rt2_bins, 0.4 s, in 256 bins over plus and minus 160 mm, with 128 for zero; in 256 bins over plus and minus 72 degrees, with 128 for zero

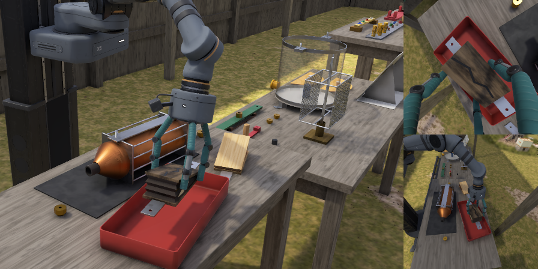R 615 -391 112, 0 -30 -95, -100 -4 1, 110. Base. Camera 994 -1246 638, -33 85 -40, 92 39 6

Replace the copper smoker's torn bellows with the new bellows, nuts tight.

0 128 127 116 128 128 128 54 128 128 128
